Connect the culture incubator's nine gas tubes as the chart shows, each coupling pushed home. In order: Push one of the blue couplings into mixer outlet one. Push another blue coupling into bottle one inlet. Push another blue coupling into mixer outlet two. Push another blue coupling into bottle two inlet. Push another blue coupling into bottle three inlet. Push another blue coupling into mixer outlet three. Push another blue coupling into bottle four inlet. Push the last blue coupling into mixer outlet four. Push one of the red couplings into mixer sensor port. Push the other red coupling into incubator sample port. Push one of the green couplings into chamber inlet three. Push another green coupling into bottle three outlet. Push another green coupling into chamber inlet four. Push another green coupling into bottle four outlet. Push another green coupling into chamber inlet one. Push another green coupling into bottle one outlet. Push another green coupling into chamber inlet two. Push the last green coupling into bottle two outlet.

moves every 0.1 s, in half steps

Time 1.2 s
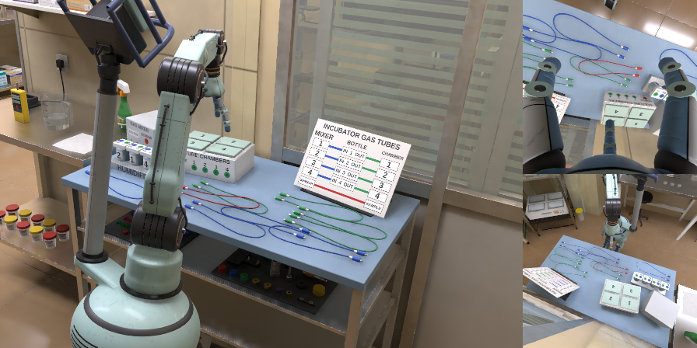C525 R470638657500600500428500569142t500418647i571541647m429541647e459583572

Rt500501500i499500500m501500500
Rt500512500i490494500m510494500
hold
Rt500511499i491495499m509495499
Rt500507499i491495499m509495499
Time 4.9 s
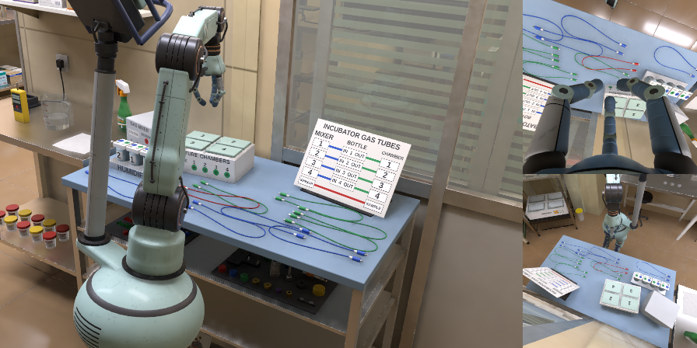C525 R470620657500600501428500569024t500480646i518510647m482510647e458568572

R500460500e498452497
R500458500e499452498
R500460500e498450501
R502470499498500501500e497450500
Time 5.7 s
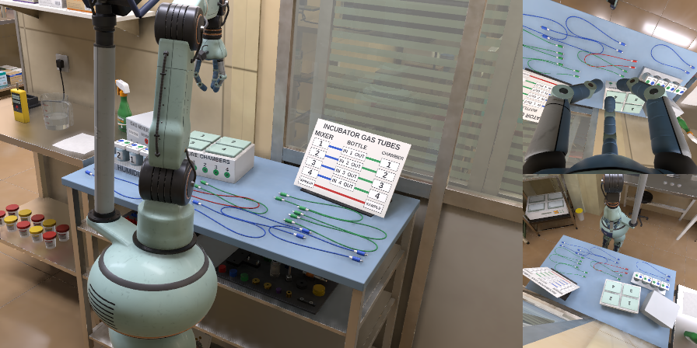C525 R471610658500600500428500569024t500480646i518510647m482510647e458551572

hold
R500496500500500500500
hold
R501500502 B500502500
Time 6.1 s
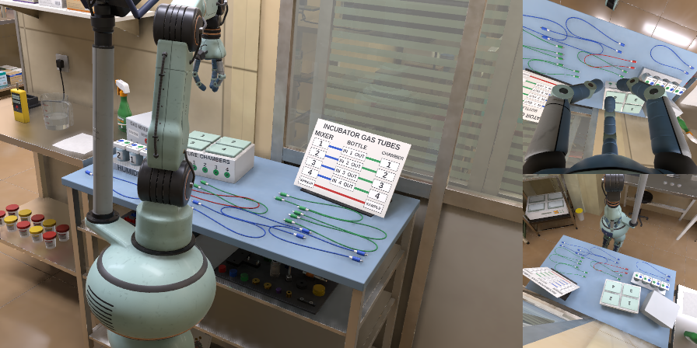C525 R470609657500600500428500569024t500480646i518510647m482510647e457552572

B499505500
B497508500
B496511500
B495514500
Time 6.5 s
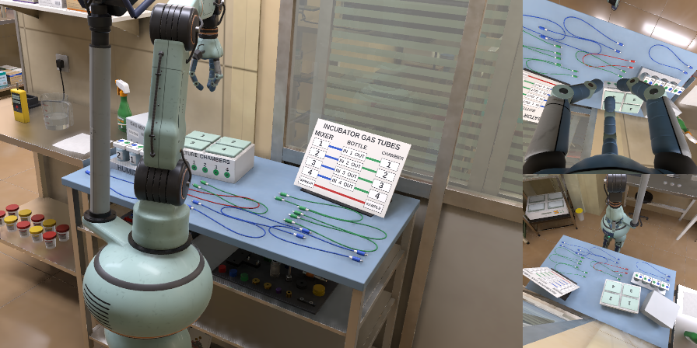C525 R467609659500600500428500569024t500480646i518510647m482510647e454552573

B494517500
B494520499
B493522499
B492525500
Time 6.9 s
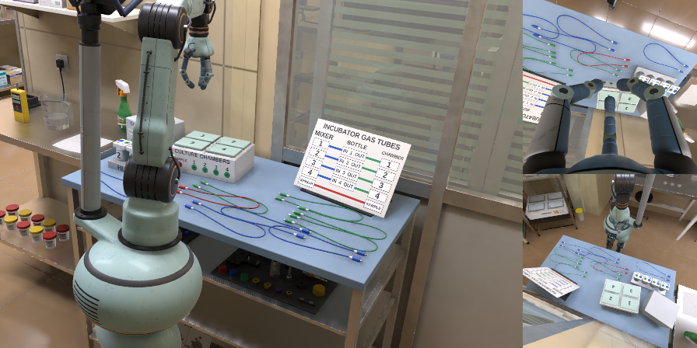C525 R460609662500600500428500570024t500480646i518510647m482510647e446552577

B491527500
B490530499
B489532499
B489534500
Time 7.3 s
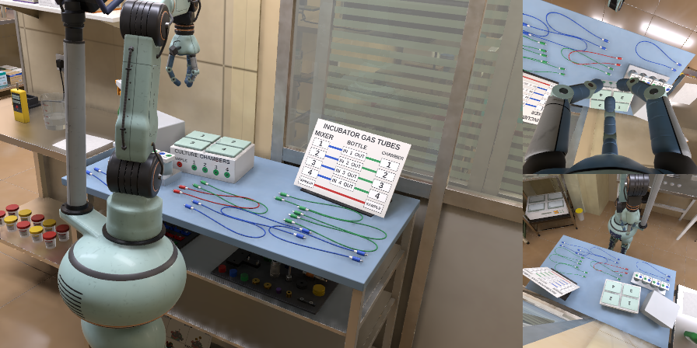C525 R448609668500600500428500570024t500480646i518510647m482510647e434552583

B489535500
B488536499
B487538499
B487539499
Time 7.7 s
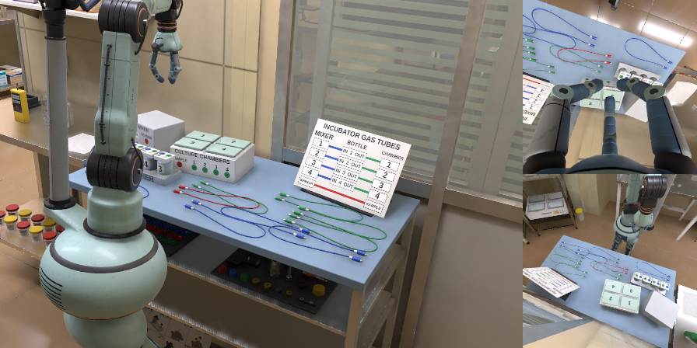C525 R433609675500600500428500570024t500480646i518510647m482510647e420552590

B487539500
B487539500
B487539499
B487540499
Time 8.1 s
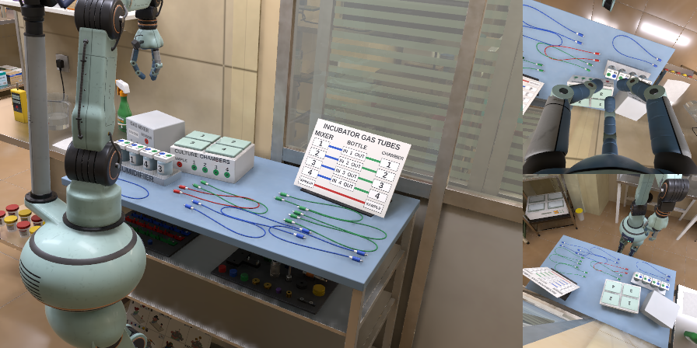C525 R417609683500600500428500570024t500480646i518510647m482510647e403552598

B487540499
B488539499
B488537499
B488535500
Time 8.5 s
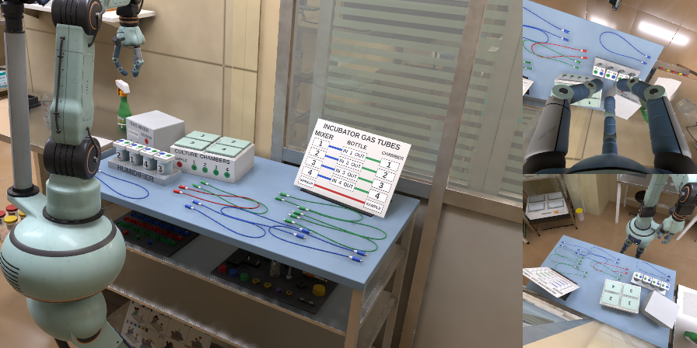C525 R401609691500600500429500570024t500480646i518510647m482510647e388552606

B488535500
B489534500
B490531499
B491529499
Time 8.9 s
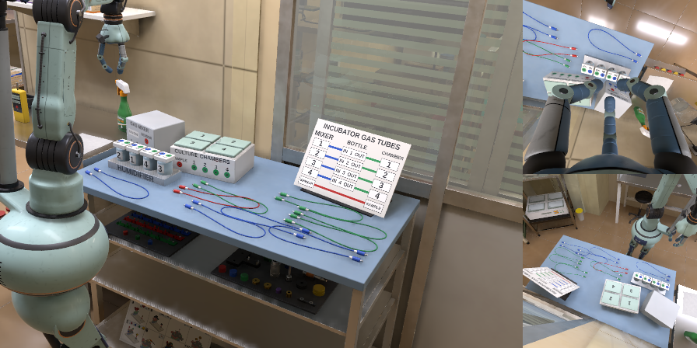C525 R387609698500600500429500570024t500480646i518510647m482510647e374552612

B491527500
B492525500
B493522500
B494519499
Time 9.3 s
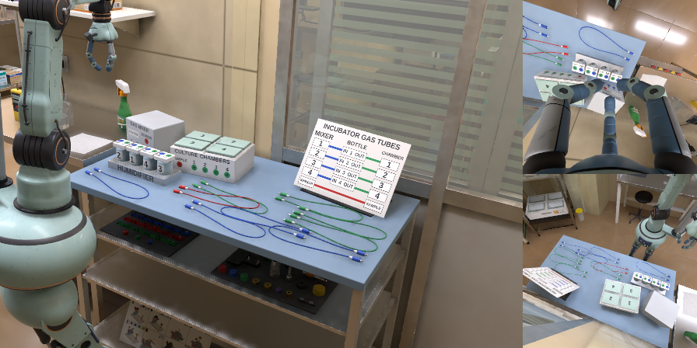C525 R377609703500600500429500570024t500480646i518510647m482510647e364552617

B494516499
B495513500
B497510500
B498508500
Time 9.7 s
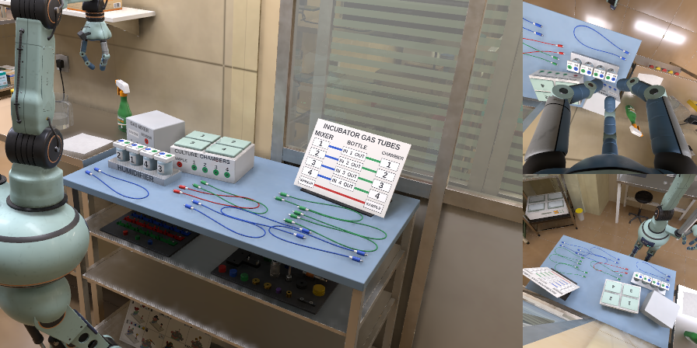C525 R371609706500600500429500570024t500480646i518510647m482510647e358552620

hold
hold
hold
hold
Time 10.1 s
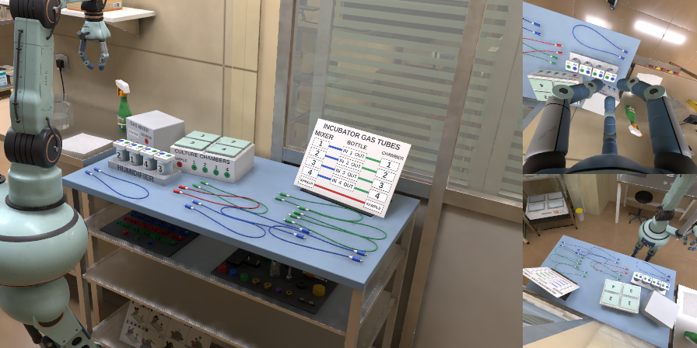C525 R371609706500600500429500570024t500480646i518510647m482510647e357552621

hold
hold
hold
hold
E494499
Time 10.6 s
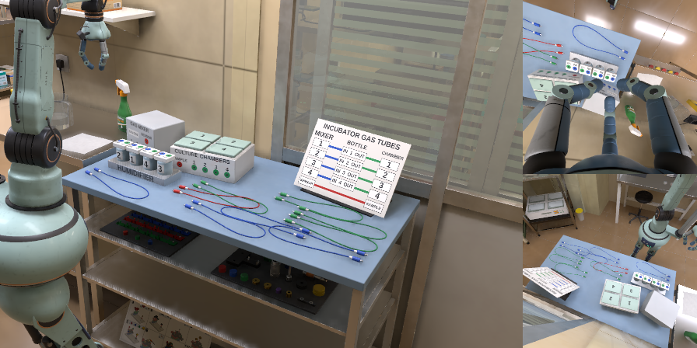C525 R371609706500600500429500570024t500480646i518510647m482510647e357552621

E473497
E443494
E416492
E406491
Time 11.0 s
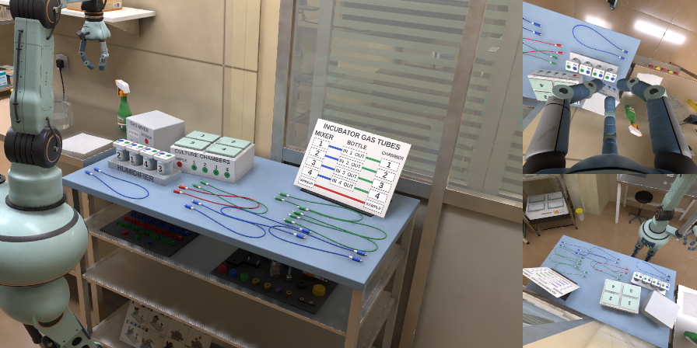C525 R371609706500600500429500570024t500480646i518510647m482510647e357552621

E418492
E447494
hold
hold
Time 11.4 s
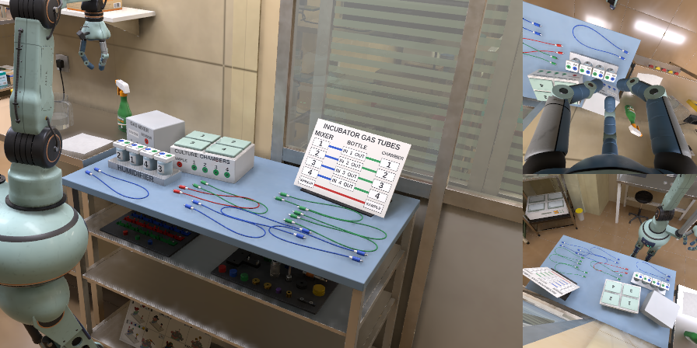C525 R371609706500600500429500570024t500480646i518510647m482510647e357552621

hold
hold
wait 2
R499510502499508502500
R497522503499518502500
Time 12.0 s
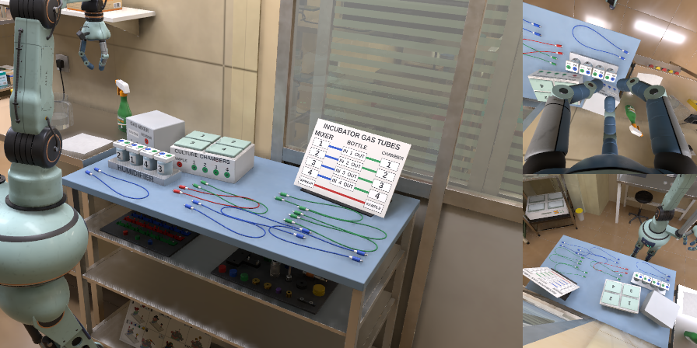C525 R371610706500600500430500572024t500480646i518510647m482510647e357552621

R496532505497526503500
R495540506496534505500
R494550508496544505500
R492558507496550505500
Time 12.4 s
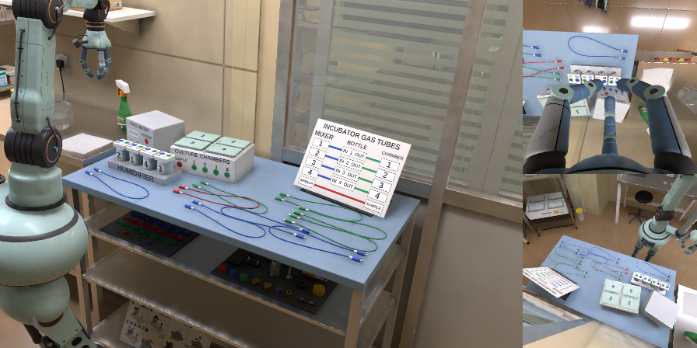C525 R370619708497600498451500587024t500480646i518510647m482510647e358552624

R490562508495552506500
R490566508495556506500
R491566509495558506500
R491566509495556506500
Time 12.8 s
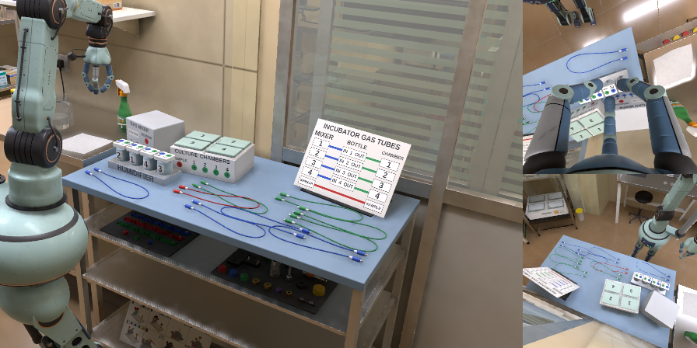C525 R367633709491600496490503599024t500480646i518510647m482510647e359554628

R490566508495556506500
R490564508496556505500
R490564508496556505500
R490564508495556506500
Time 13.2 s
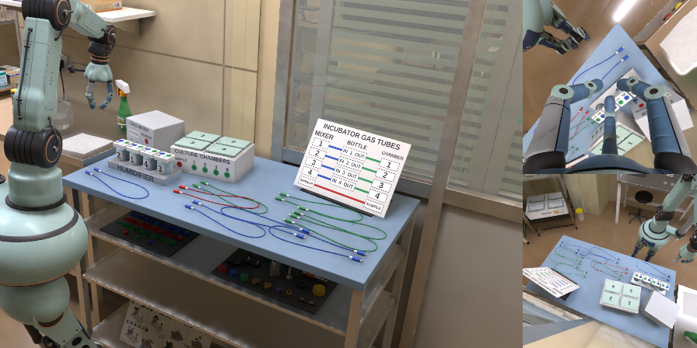C525 R365647712485599497532508594024t500480646i518510647m482510647e360555634

R490562508495556506500
R490562508496554505500
R490564508496556505500
R490564508495556506500
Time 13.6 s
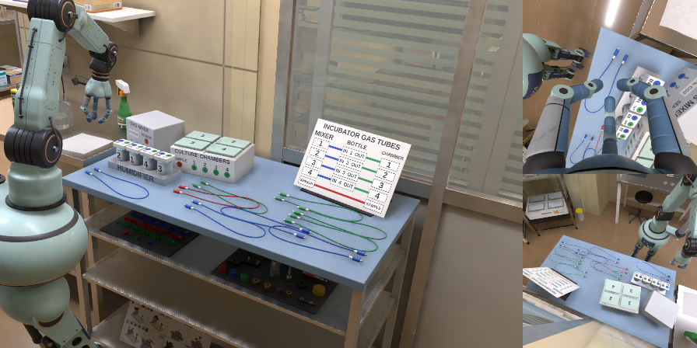C525 R362662714480598500568514572024t500480646i518510647m482510647e361557640

R491562509493554506500
R491564509494556504500
R490562508494556504500
R490562508494556504500
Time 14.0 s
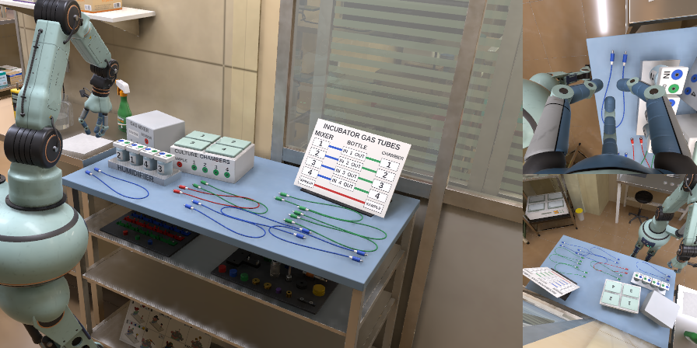C525 R360675716477597504591520538024t500480646i518510647m482510647e363561646

R491562511496558505500
R491562509496558505500
R493560510494556504500
R494560513494554504500
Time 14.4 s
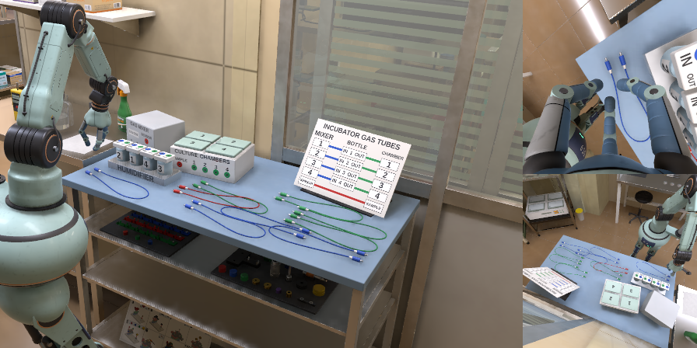C525 R358689718477597509597524495024t500480646i518510647m482510647e364565654

R495560515494554504500t500506498i492496497m508496497
R497554516496552505500t500502500i498499500m502499500
R499550517497548503500t500508497i490494495m510494495
R501542518497542503500t500498501i502501501m498501501
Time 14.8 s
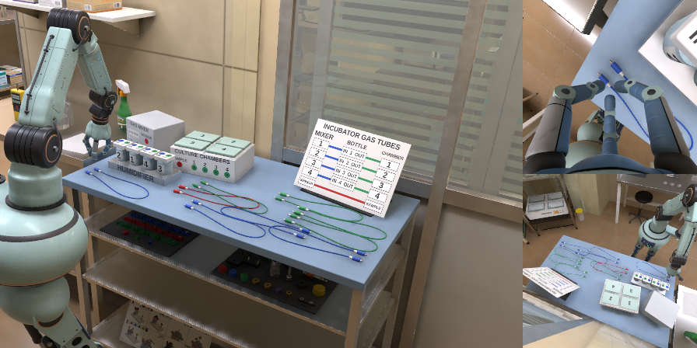C525 R358701722478597514587525457015t500484645i513508645m487508645e364571662

R501532516497532501500t500498501
R502526514499526502500
R501518512499520502500t500499501
R503514508500514500500
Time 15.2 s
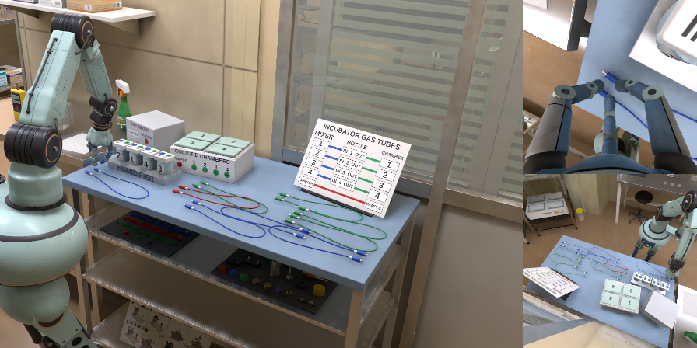C525 R358707725480597516575526440019t500482646i515509646m485509646e365575667

R503506503500506500500
R500502500
hold
hold
hold
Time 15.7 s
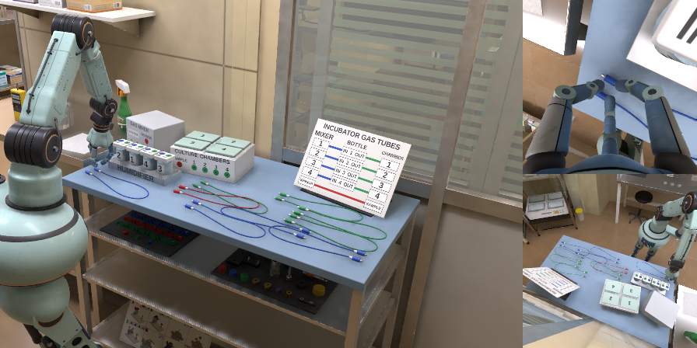C525 R358708726480597517574526438019t500482647i515509646m485509646e365575667

R500504500500498500500
R501510503500496500500
R501512503500496500500
R501512503500496500500
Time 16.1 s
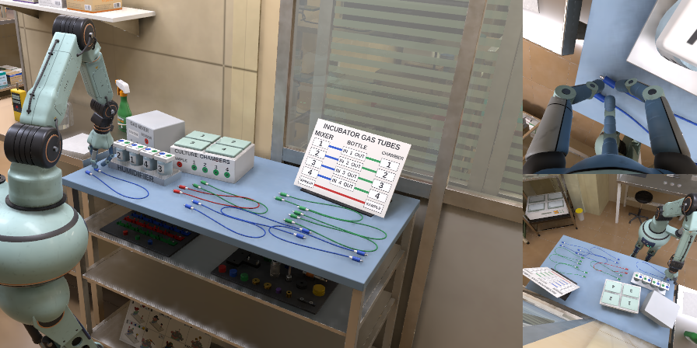C525 R358710726480597516575526440019t500482647i515509646m485509646e365577669

R501510503500494500500
R499510502
R500508500
R500506500
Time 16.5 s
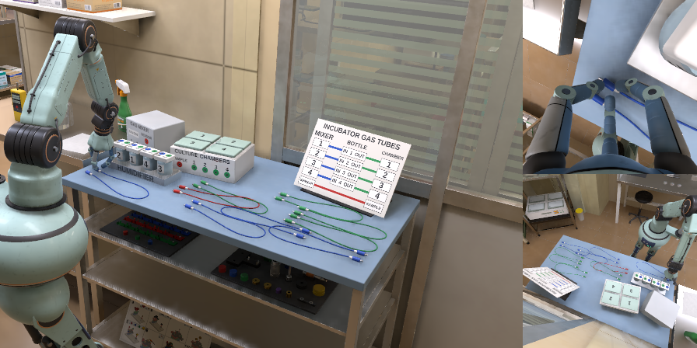C525 R358712726479597515577526441019t500482647i515509646m485509646e366578670

R500506500
R500506500
R500506500
R500508500
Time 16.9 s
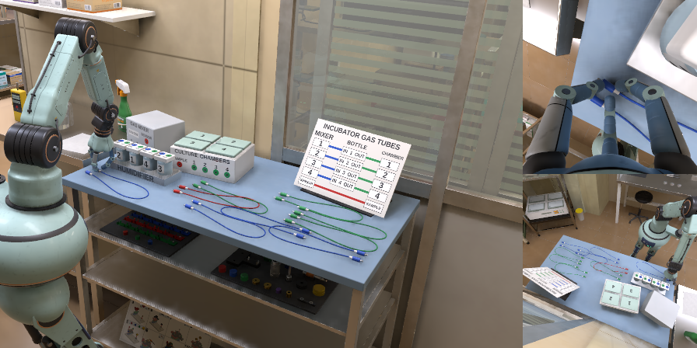C525 R358713726479597516577526441019t500482647i515509646m485509646e366579671

R500508500
R500506500
R500506500
R500500500
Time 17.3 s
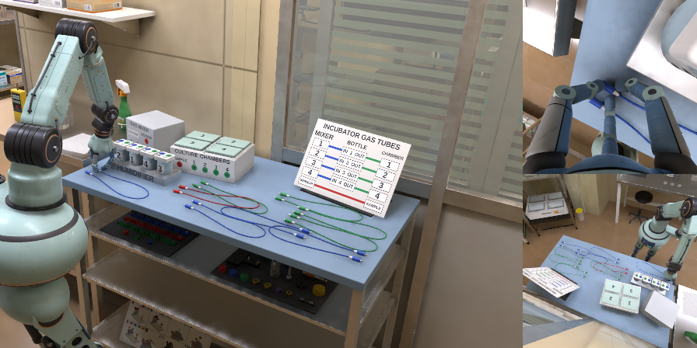C525 R358714726479597516577526441019t500482646i515509646m485509646e366580672

hold
hold
hold
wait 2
R500504500t500499500
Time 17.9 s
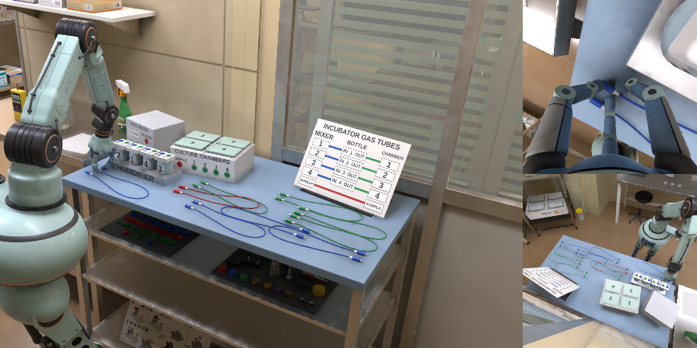C525 R358714726479597516577526441019t500482647i515509646m485509646e366580672

R500508500
hold
hold
R497506501
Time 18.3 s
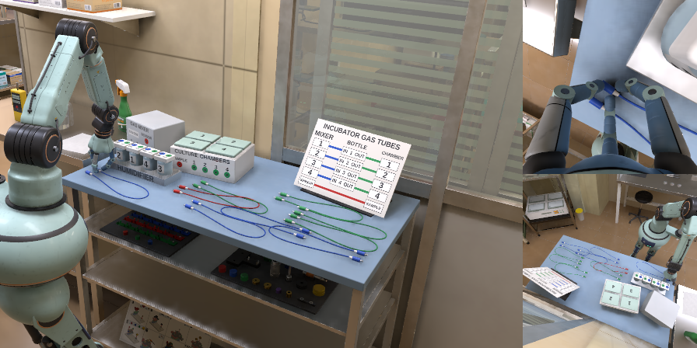C525 R358714726479597516577526441020t500482646i515509646m485509646e366580672

R497506503
R495506502t500499501
R495506502t500499502
Rt500501500i497498499m503498499
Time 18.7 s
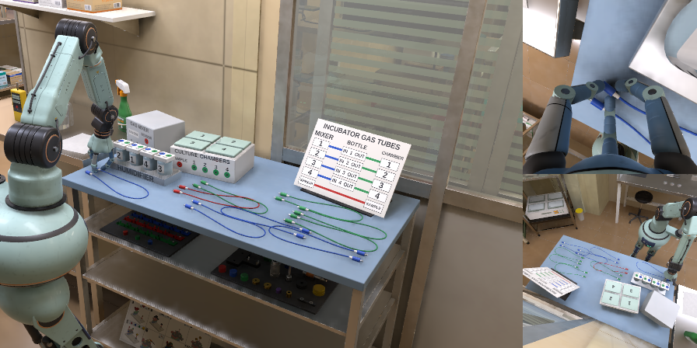C525 R358714727479596516577526441019t500483646i515509646m485509646e366580672

Rt500506498i491495496m509495496
Rt500508496i488493494m512493494
Rt500505498i493496497m509495496
Rt500503499i496498498m506497497
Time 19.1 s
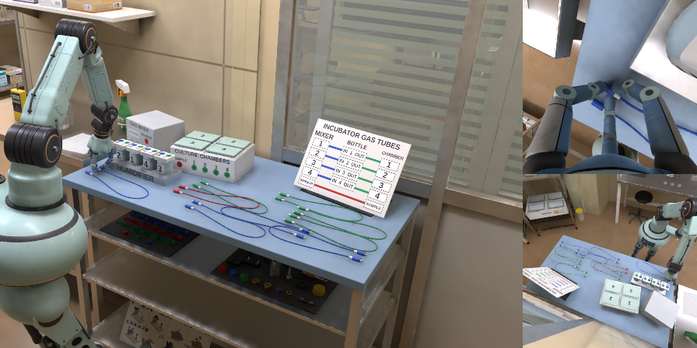C525 R357715727479596516577526441012t500485645i511506644m487507645e366580672

Rt500501500i498499499m504498498
Ri499500500m503499499
R497506501t500500501i500501500m502499499
Ri501501501m502499500
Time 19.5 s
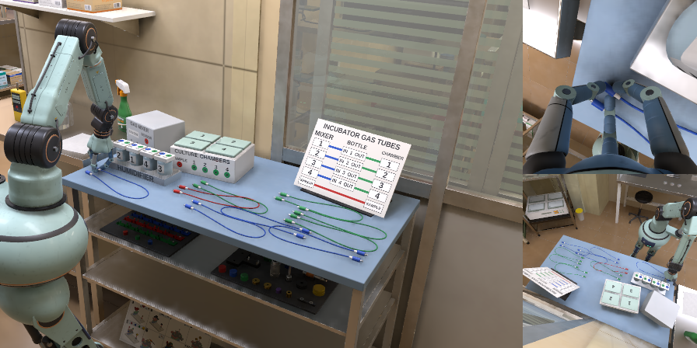C525 R357714727479596516576526441014t500485645i512507645m486508646e366580672

Rt500499501m501499500
R500506500i501500501m501500500
Rt500498501
Ri501501500m501500500
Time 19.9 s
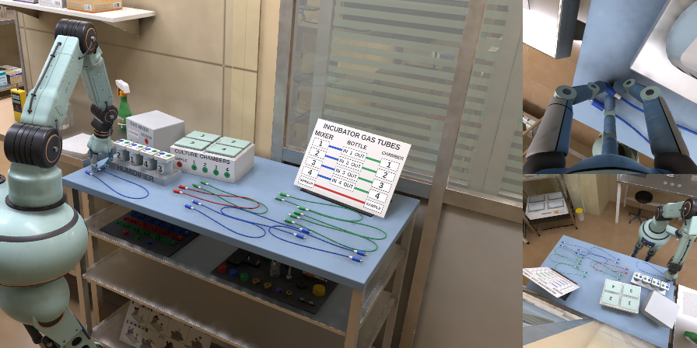C525 R357714727479596516577526441015t500485645i513507646m486508646e366580672

Rt500498501
R497506501i501501500m500500499
hold
hold
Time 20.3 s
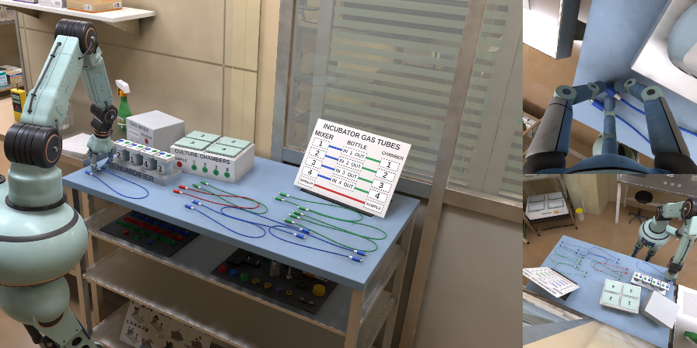C525 R357714727479597516577526441016t500485645i514508646m485508646e365580672

hold
Rt500500501i497498499m504498499
R497506501t500501500m505498499
Ri496498499
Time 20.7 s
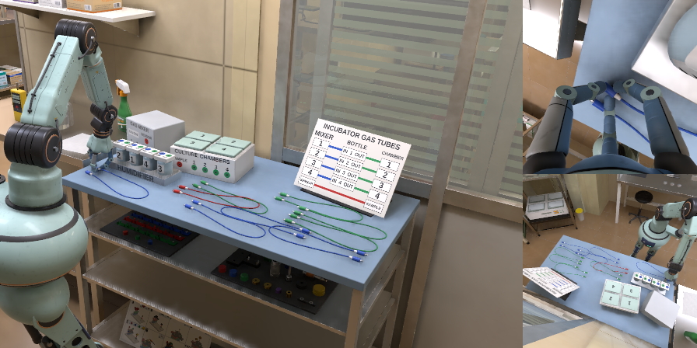C525 R357715728479597516577526441014t500486645i512507645m486508646e365580673

Ri498499499m503498499
Rt500499501i499499500m502499500
Rt500498501i501500500
Rt500500501i499499499m503499499
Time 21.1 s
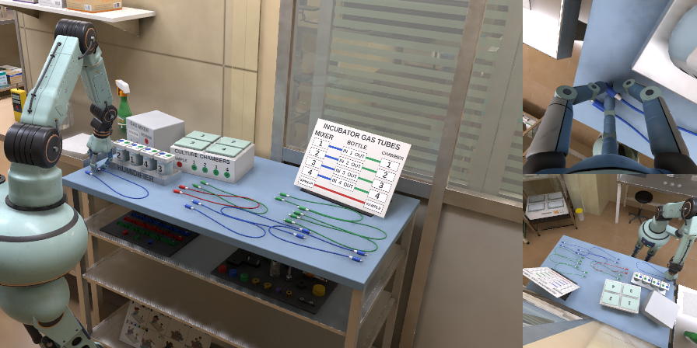C525 R357715728479597516577526441014t500486645i513507646m486508646e365580673

Rt500506498i490494495m511494494
Rt500513494i481489488m520489487
R500506500t500517491i477487484m525486483
R500504500t500516491m524487483
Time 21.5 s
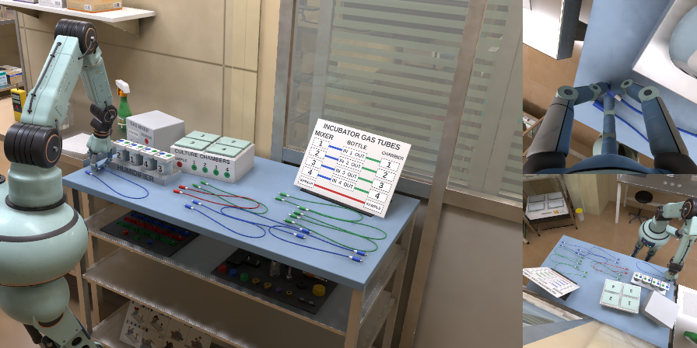C525 R357715728479597516577526441008t500488644i510504644m488506645e365580673

R500496500t500514493i481490487m522489486
R500488500t500510495i484493490m518492489
R500472500t500510494i483493489m519491488
R501464498t500508495i485495491m516493490
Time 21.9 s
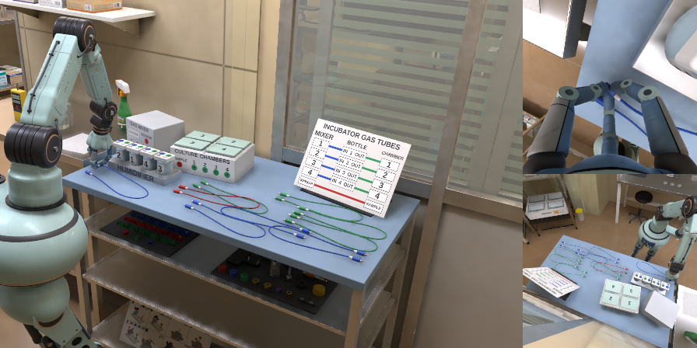C525 R357710728479597516577526441008t500489644i510504644m488505645e365579671

R500474500
R500492500
hold
hold
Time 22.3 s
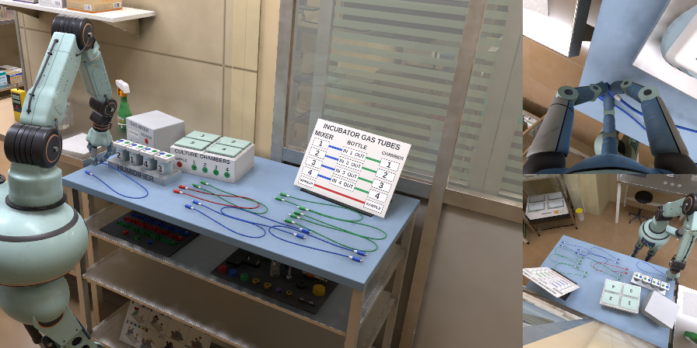C525 R357708728479597516577526441008t500488644i510504644m488506645e364577669

R500512500
R500522500
R500524500
R500520500501500498500t500506497i489496494m513494493
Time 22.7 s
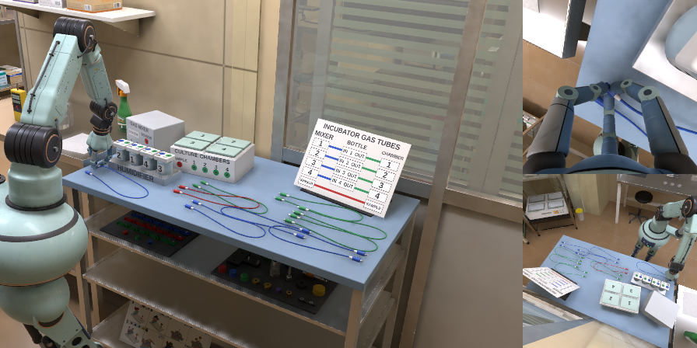C525 R357712728479597515577526441008t500488644i510504644m488506645e365579671

Rt500502499i496499498m504498498
Rt500499500i501501500m499501500
Rt500497500i502502500m497502500
R501502498t500495500i504502500m496502500
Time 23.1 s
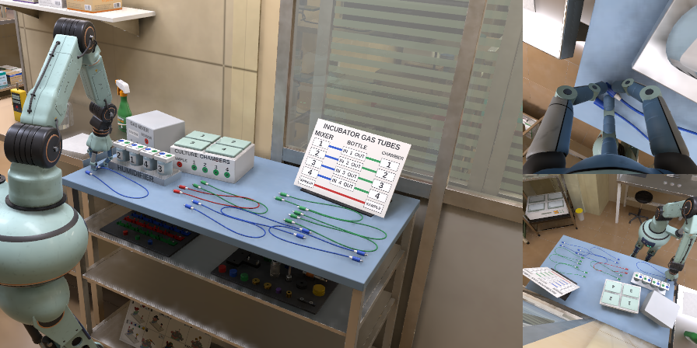C525 R357713728480597516577525441013t500487644i513505645m485507645e365579672

Rt500491502i507505501m495504501
R500500500i507505502m495504501
hold
Rt500497501i502503501
Ri501502500
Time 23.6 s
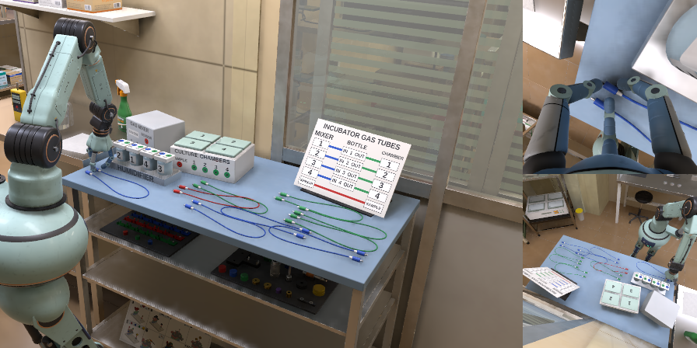C525 R357713728480597516577525441029t500478646i519511646m480511646e365579672

Rm500501500
hold
R500498500
R500492500
R501486498
R514474489
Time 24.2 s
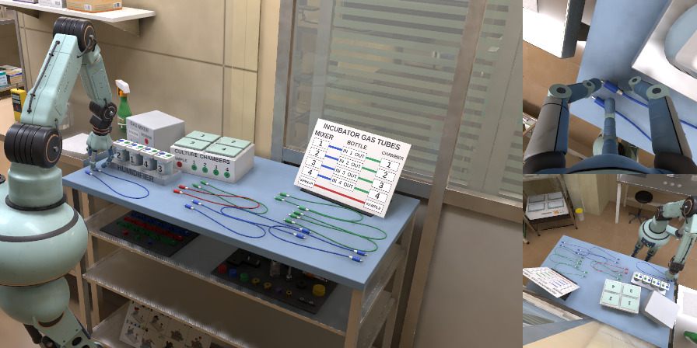C525 R357712727480597516577525441030t500477646i520512646m480512646e365578671

R524466480t500504500i497498500m504498500
R520478485
R507496494t500504500i497498500m504498500
R499504502t500502499i497498499m503498499
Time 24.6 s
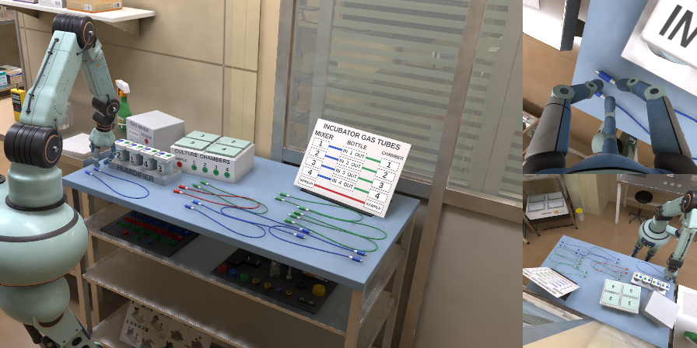C525 R361707725480597516577526441023t500481646i517510646m483510646e366575667

R499504502t500509497i489494495m511493495
Rt500503499i497498498m504498498
Rt500508497i490495495m510494495
Rt500496502i505503503m495503503
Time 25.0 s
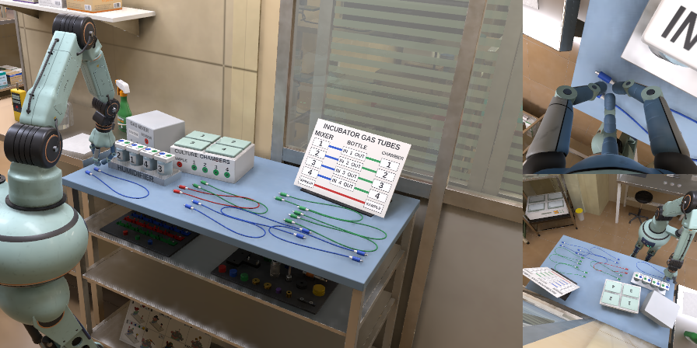C525 R361708725480597516577525441009t500487644i511506643m490506643e366575667

Rm494503503
Rt500494503
hold
Rt500493501i506503501m494504501
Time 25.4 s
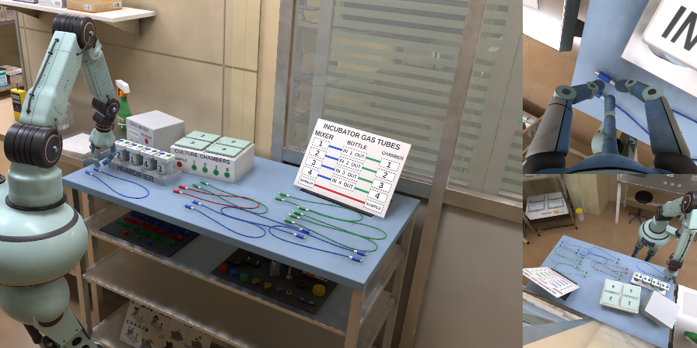C525 R361708725480597516577525441019t500482647i515509646m485508646e366575667

R500490500t500493500i506503500m493504500
R500478500
R500472500i503502500m497502500
R500472500t500499500
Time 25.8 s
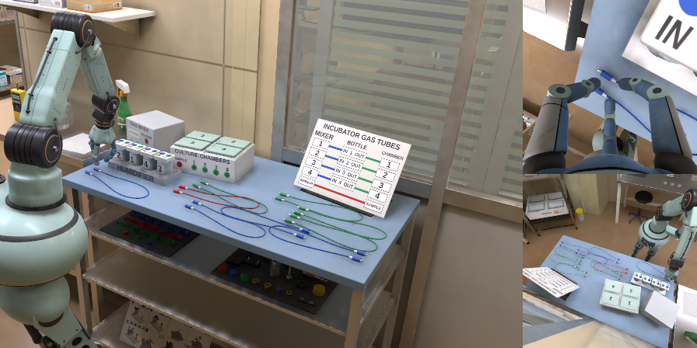C525 R361704725480597516577525441032t500476647i521512646m479512646e366573665

R500478500
R500484500
R500494500
hold
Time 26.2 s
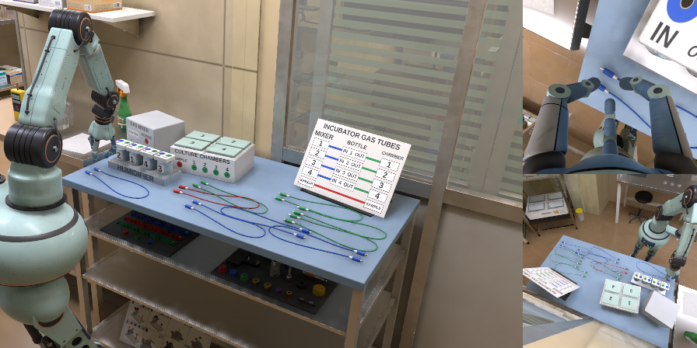C525 R361700725480597516577525441033t500475647i521512646m479513647e365571662

hold
Rt500505500i496498500m504497500
hold
Rt500505500i496498500m504497500
Rt500501500i499499500m501500500
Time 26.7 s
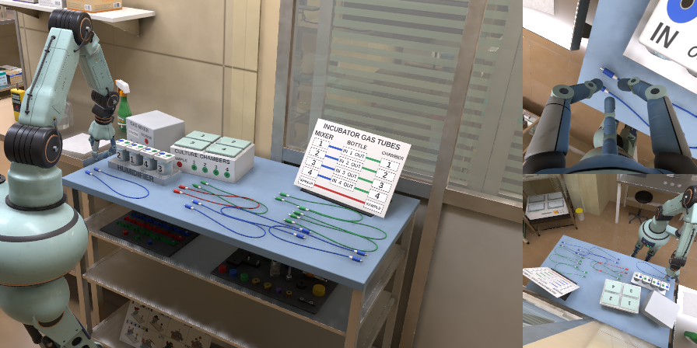C525 R361700725480597516577525441024t500480647i518511646m482510647e365571662

Rt500506498i493496497m508496497
Rt500501500i498499500m502499500
Rt500507497i492495496m508495496
R500502500t500499500i502501501m498501501
